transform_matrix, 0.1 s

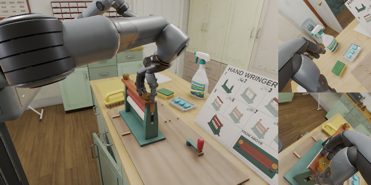R 541 -98 222, 1 0 -100, -39 92 0, 42, tips 16 17 124, 26 76 125, 6 76 125, -13 40 66. L 569 251 368, 0 0 -100, -100 0 0, 96, tips 17 13 122, 29 -106 123, 6 -107 125, -18 -107 121. Base. Camera 410 -676 503, 16 89 -42, 98 -18 -2
right matrix: -0.920 -0.393 0.007 0.541 -0.393 0.920 -0.001 -0.098 -0.006 -0.003 -1.000 0.222; gripper: 0.042; thumb: 0.016 0.017 0.124; index: 0.026 0.076 0.125; middle: 0.006 0.076 0.125; ring: -0.013 0.040 0.066
left matrix: 0.000 -1.000 0.000 0.569 -1.000 0.000 0.000 0.251 0.000 0.000 -1.000 0.368; gripper: 0.096; thumb: 0.017 0.013 0.122; index: 0.029 -0.106 0.123; middle: 0.006 -0.107 0.125; ring: -0.018 -0.107 0.121
base: 0.000 0.000 0.000

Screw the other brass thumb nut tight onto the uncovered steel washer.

right matrix: -0.919 -0.394 0.002 0.542 -0.394 0.919 -0.002 -0.096 -0.001 -0.003 -1.000 0.221; thumb: 0.017 0.017 0.124
left matrix: 0.000 -1.000 0.000 0.569 -1.000 0.000 0.000 0.252 0.000 0.000 -1.000 0.367
